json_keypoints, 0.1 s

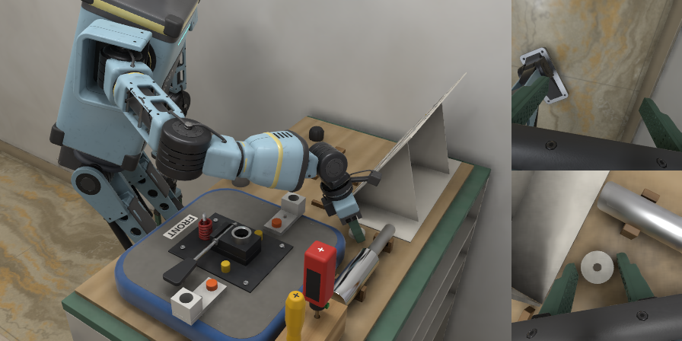R 611 -409 867, 40 7 -91, 18 -98 1, 48. L -24 279 340, -4 9 -100, 50 87 6, 110. Base. Camera 448 -1388 1648, -6 84 -54, 100 7 0
{"right": {"points": [562.7, -416.8, 976.8, 604.9, -375.3, 867.0, 617.0, -442.3, 867.4]}, "left": {"points": [-19.1, 268.5, 459.9, 8.3, 335.4, 344.2, -56.5, 223.0, 336.8]}, "base": [0.0, 0.0, 0.000]}

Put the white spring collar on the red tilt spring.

{"right": {"points": [562.6, -416.9, 977.0, 608.4, -395.2, 867.4, 613.4, -422.7, 867.5]}, "left": {"points": [-19.1, 268.6, 459.9, 8.3, 335.6, 344.2, -56.5, 223.2, 336.8]}}
